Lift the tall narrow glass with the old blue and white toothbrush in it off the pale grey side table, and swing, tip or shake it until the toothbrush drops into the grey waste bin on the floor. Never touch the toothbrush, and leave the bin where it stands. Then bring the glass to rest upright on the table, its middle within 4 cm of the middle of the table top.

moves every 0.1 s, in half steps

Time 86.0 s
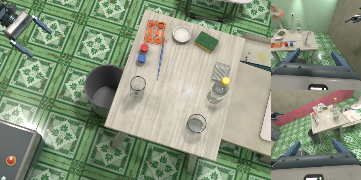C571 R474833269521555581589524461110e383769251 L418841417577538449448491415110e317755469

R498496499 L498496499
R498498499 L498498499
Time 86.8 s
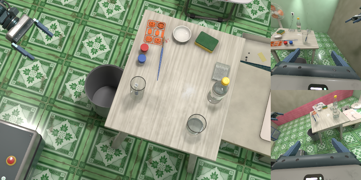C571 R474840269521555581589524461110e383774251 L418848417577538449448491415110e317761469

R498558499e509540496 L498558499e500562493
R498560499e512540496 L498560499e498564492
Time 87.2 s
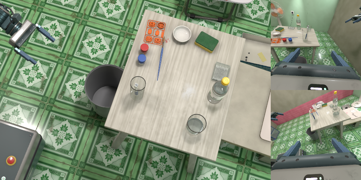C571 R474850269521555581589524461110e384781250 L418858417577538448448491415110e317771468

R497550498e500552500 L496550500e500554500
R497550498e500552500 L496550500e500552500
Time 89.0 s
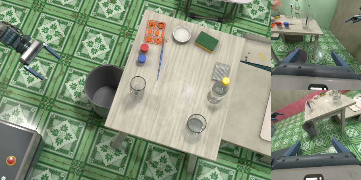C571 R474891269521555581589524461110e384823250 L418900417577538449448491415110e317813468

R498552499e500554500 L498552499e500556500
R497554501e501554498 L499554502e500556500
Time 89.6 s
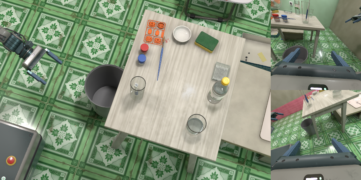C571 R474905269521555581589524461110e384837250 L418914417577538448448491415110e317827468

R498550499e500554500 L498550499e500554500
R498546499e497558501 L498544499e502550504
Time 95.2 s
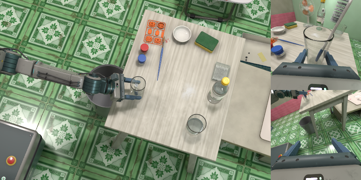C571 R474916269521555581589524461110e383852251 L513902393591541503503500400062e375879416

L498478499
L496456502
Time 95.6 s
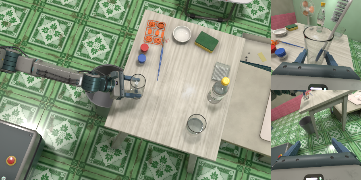C571 R474916269521555581589524461110e383852251 L512895394591540504505500400062e375878418

L464398569510492494500
L450420596519494495500
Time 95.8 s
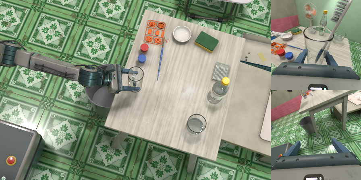C571 R474916269521555581589524461110e383852251 L509886400592539508507503400062e374876424

L439454617529496494500
L436474627534498494500
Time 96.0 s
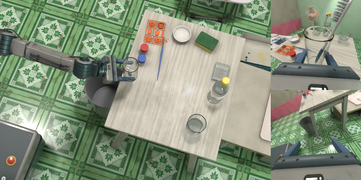C571 R474916269520555581589524461110e383852251 L504883411592537512508511401062e371872435

L433498628537498496500
L434518626538498499500
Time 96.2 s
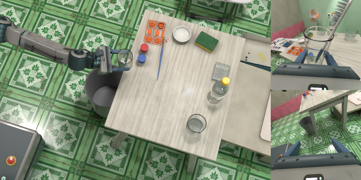C571 R474916269521555581589524461110e383852251 L498883422592535516508522403062e366866447

L438544616539496500500
L442564610539496500500
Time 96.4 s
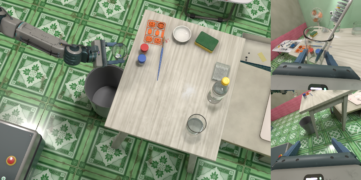C571 R474916269521555581589524461110e383852251 L493887432592533520509533406062e361860455

L450586596540496503500
L454600585540496503500
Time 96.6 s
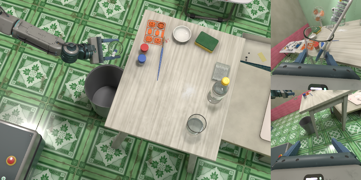C571 R474916269521555581589524461110e383852251 L489895440592531525510544411062e357858458

L461612572539496505500
L466620561539496505500
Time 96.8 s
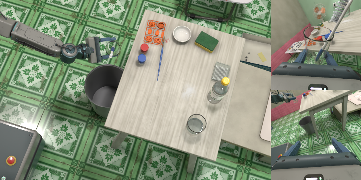C571 R474916269521555581589524461110e383852251 L486905446591528530510554416062e354861456

L471626553538496506500
L474628543538494506500
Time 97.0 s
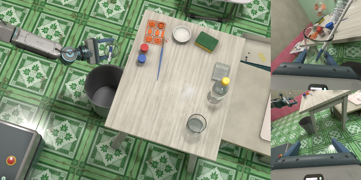C571 R474916269521555581589524461110e383852251 L484916451590526534510563423062e353865451

L480628534537494508500
L482626526537494508500
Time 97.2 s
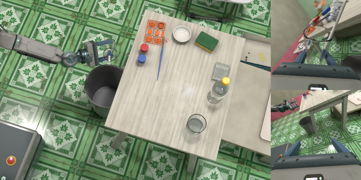C571 R474916269521555581589524461110e383852251 L483927454589524538510571431062e354870444

L485618521534494509500
L487608518532494510500
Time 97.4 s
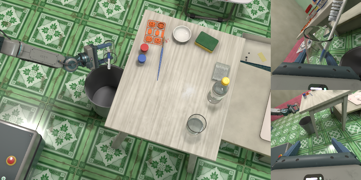C571 R474916269521555581589524461110e383852251 L482938456588522542510578439062e357874436

L491586511525496508500
L494562506519496507500
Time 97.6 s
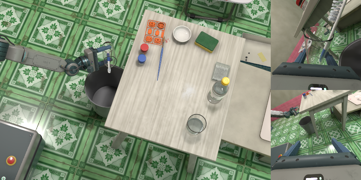C571 R474916269521555581589524461110e383852251 L481946457587521545508583445062e362876430

L496534502
hold
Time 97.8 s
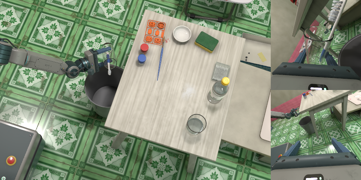C571 R474916269521555581589524461110e383852251 L481949457586521546508585447062e365877427

hold
hold
hold
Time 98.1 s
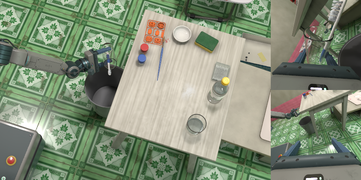C571 R474916269521555581589524461110e383852251 L481949457586521546508585447062e366877426

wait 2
L498492499
hold
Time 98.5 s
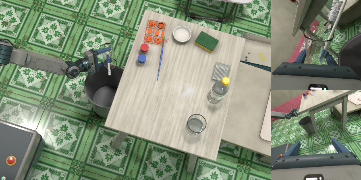C571 R474916269521555581589524461110e383852251 L481949457586521546508585447062e366877426

L498492499
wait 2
L498494499506502501500
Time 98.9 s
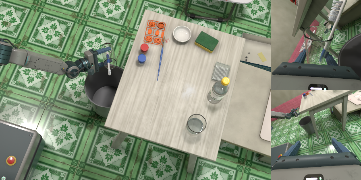C571 R474916269521555581589524461110e383852251 L481949457586521546508585447062e366877427

L498494499512504503500
L496494500520504505500
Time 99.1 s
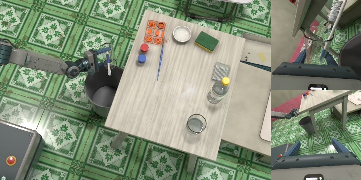C571 R474916269521555581589524461110e383852251 L481949457586520546507586449062e366877427

L496492500528506507500
L496494500535506512500
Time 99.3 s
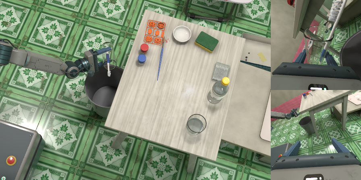C571 R474916269521555581589524461110e383852251 L480949458587519546504590456062e366877426

L497492501541508513500
L497492501543508514500
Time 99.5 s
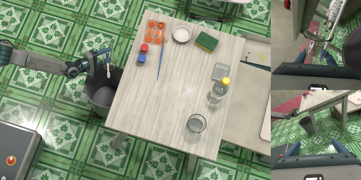C571 R474916269521555581589524461110e383852251 L480949458587517546500594466062e366877426

L496492502543506514500
L496494502543506514500
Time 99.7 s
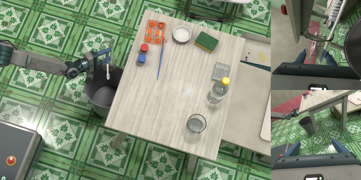C571 R474916269521555581589524461110e383852251 L480948458587515546495598479062e367877425

L496494502545506515500
L499494502545506515500
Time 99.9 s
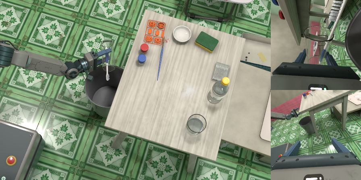C571 R474916269521555581589524461110e383852251 L480948458588512547490599491062e368878424

L500492500545504515500
L501492498543504514500
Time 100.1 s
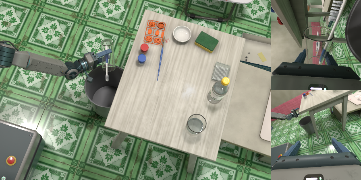C571 R474916269521555581589524461110e383852251 L480948458588510547486599505062e369878424

L501492498543504514500
L502492497545504515500
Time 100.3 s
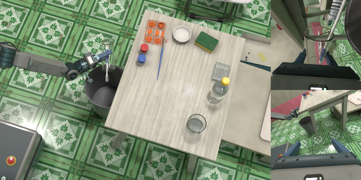C571 R474916269521555581589524461110e383852251 L480948458588508547482597518062e370878423

L503492495545502515500
L503492495545502515500
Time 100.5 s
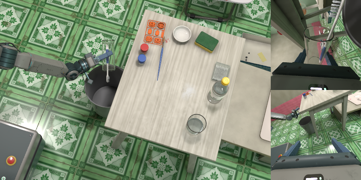C571 R474916269521555581589524461110e383852251 L480948458588506547479594527062e371878422

L503492495543502514500
L503492495541502513500
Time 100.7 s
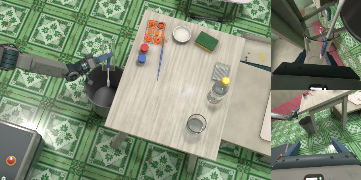C571 R474916269521555581589524461110e383852251 L481948458588504547474587542062e373878421

L502492492537500513500
L502494492529500510500
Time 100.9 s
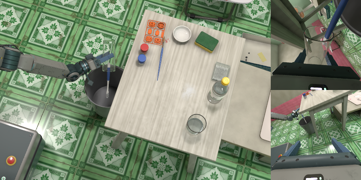C571 R474916269521555581589524461110e383852251 L481947457588501547471580552062e375878420

L501494494521500508500
L502494497512500503500
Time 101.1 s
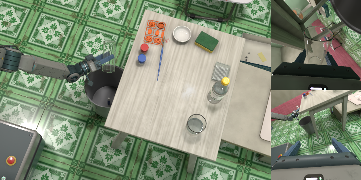C571 R474916269521555581589524461110e383852251 L481947456588501547469576558062e376878419

hold
L498494499
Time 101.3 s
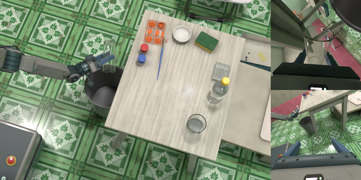C571 R474916269521555581589524461110e383852251 L482947456588500547468574559062e376878418

hold
hold
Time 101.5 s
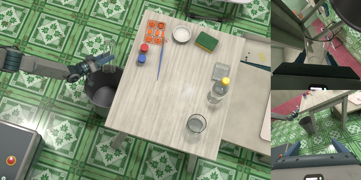C571 R474916269521555581589524461110e383852251 L482947456588500547468574559062e376878418

hold
hold
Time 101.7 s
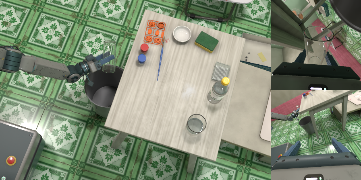C571 R474916269521555581589524461110e383852251 L482947456588500547468574559062e376878418

hold
hold
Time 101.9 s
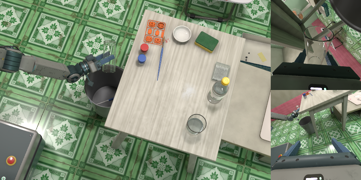C571 R474916269521555581589524461110e383852251 L482947456588500547468574559062e376878418

L500484500497500498500
L501472498490500497500
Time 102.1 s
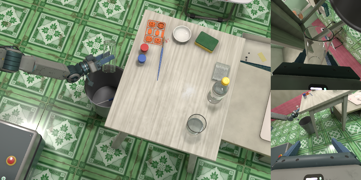C571 R474916269521555581589524461110e383852251 L482947456588500547468574559062e376878419

L505450496479502492500
L509432493471502490500
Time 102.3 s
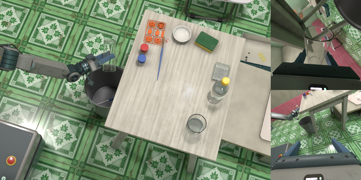C571 R474916269521555581589524461110e383852251 L482944456588501547469577555062e371878421

L512414491464504486500
L515406490460502485500
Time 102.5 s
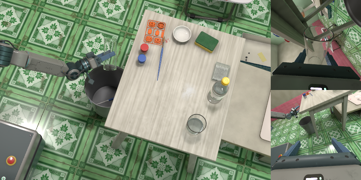C571 R474916269521555581589524461110e383852251 L483938456589503546472584547062e365877426

L517402487458502484500
L517400487455502485500
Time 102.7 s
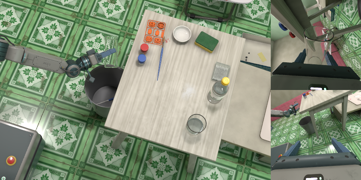C571 R474916269520555581589524461110e383852251 L485930455589506546476590536062e361876431

L518402485455502485500
L521402485455502485500
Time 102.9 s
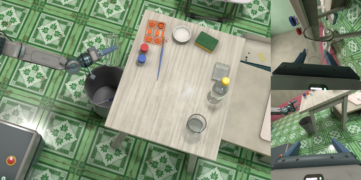C571 R474916269520555581589524461110e383852251 L486922454589508544480595523062e358874436

L524404484457500486500
L527404481457498486500
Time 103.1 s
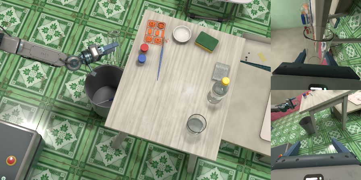C571 R474916269521555581589524461110e383852251 L488917453590510543483598513062e357871441

L530406481456498488500
L533406480454498487500
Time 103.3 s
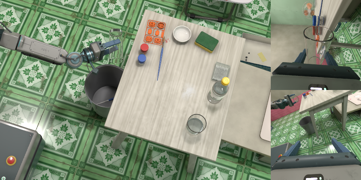C571 R474916269521555581589524461110e383852251 L490909451590512542486599500062e358869444

L538408476454498487500
L541412473456496488500
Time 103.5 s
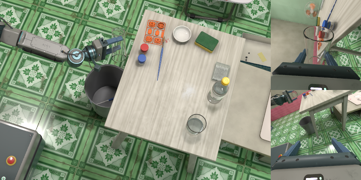C571 R474916269521555581589524461110e383852251 L494900449590516541491598483062e359867448

L549418469456496488500
L554424467456494488500
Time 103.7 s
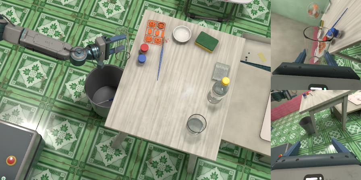C571 R474916269521555581589524461110e383852251 L498893447590518540494595470062e363865449

L561430464456494488500
L567438461456494488500
